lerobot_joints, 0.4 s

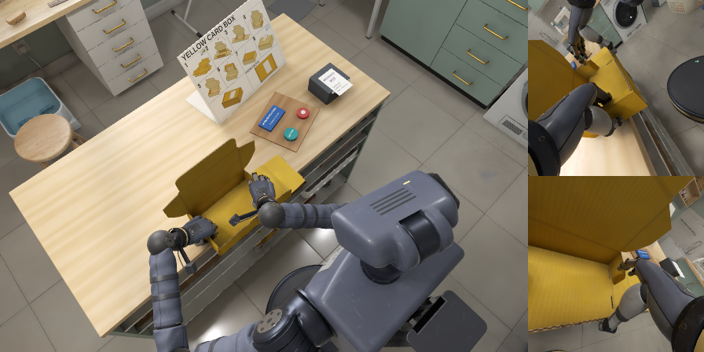R joints 20 -3 -53 112 -32 -114 62, 440 -7 926, 10 -7 -99, 89 -44 12, 96, tips 14 -14 121, 21 108 121, 4 120 117, -13 112 118, -28 109 99. L joints 27 46 -32 102 86 -78 -59, 449 195 893, 0 -5 -100, -1 100 -5, 4, tips 14 -38 123, 19 -57 124, 5 -58 124, -12 -58 120, -27 -58 109. Torso joints 749. Base. Camera 78 260 2025, 34 -28 -90, -66 -75 -1
{"right_j1.pos": 19.6, "right_j2.pos": -2.8, "right_j3.pos": -53.2, "right_j4.pos": 112.3, "right_j5.pos": -32.3, "right_j6.pos": -114.0, "right_j7.pos": 62.1, "right_grip.pos": 100, "right_thumb_x.pos": 14.4, "right_thumb_y.pos": -13.8, "right_thumb_z.pos": 120.5, "right_index_x.pos": 21.0, "right_index_y.pos": 108.2, "right_index_z.pos": 120.9, "right_middle_x.pos": 4.4, "right_middle_y.pos": 120.5, "right_middle_z.pos": 117.2, "right_ring_x.pos": -12.5, "right_ring_y.pos": 112.3, "right_ring_z.pos": 118.2, "right_little_x.pos": -28.4, "right_little_y.pos": 109.3, "right_little_z.pos": 98.8, "left_j1.pos": 26.8, "left_j2.pos": 45.8, "left_j3.pos": -32.3, "left_j4.pos": 101.6, "left_j5.pos": 86.2, "left_j6.pos": -78.1, "left_j7.pos": -58.8, "left_grip.pos": 4, "left_thumb_x.pos": 14.0, "left_thumb_y.pos": -38.4, "left_thumb_z.pos": 122.8, "left_index_x.pos": 19.2, "left_index_y.pos": -57.4, "left_index_z.pos": 124.3, "left_middle_x.pos": 4.6, "left_middle_y.pos": -57.8, "left_middle_z.pos": 123.9, "left_ring_x.pos": -12.1, "left_ring_y.pos": -58.3, "left_ring_z.pos": 120.1, "left_little_x.pos": -27.3, "left_little_y.pos": -58.3, "left_little_z.pos": 108.7, "t1.pos": 748.5, "forward.pos": 0.0, "left.pos": 0.0, "turn_left.pos": 0.0}

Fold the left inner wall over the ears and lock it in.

{"right_j1.pos": 19.4, "right_j2.pos": -2.9, "right_j3.pos": -52.7, "right_j4.pos": 112.1, "right_j5.pos": -31.6, "right_j6.pos": -113.9, "right_j7.pos": 62.1, "right_grip.pos": 99, "right_thumb_x.pos": 15.5, "right_thumb_y.pos": -1.9, "right_thumb_z.pos": 123.7, "right_index_x.pos": 21.0, "right_index_y.pos": 103.4, "right_index_z.pos": 123.0, "right_middle_x.pos": 4.5, "right_middle_y.pos": 110.0, "right_middle_z.pos": 121.4, "right_ring_x.pos": -12.6, "right_ring_y.pos": 111.8, "right_ring_z.pos": 118.7, "right_little_x.pos": -28.4, "right_little_y.pos": 109.5, "right_little_z.pos": 98.5, "left_j1.pos": 26.5, "left_j2.pos": 45.9, "left_j3.pos": -32.2, "left_j4.pos": 101.7, "left_j5.pos": 86.2, "left_j6.pos": -77.8, "left_j7.pos": -58.9, "left_grip.pos": 0, "left_thumb_x.pos": 18.5, "left_thumb_y.pos": -67.5, "left_thumb_z.pos": 108.8, "left_index_x.pos": 19.9, "left_index_y.pos": -36.3, "left_index_z.pos": 114.2, "left_middle_x.pos": 4.3, "left_middle_y.pos": -46.9, "left_middle_z.pos": 118.6, "left_ring_x.pos": -11.7, "left_ring_y.pos": -54.7, "left_ring_z.pos": 118.6, "left_little_x.pos": -27.0, "left_little_y.pos": -57.1, "left_little_z.pos": 108.5, "t1.pos": 748.3, "forward.pos": -0.1, "left.pos": 0.0, "turn_left.pos": 0.0}
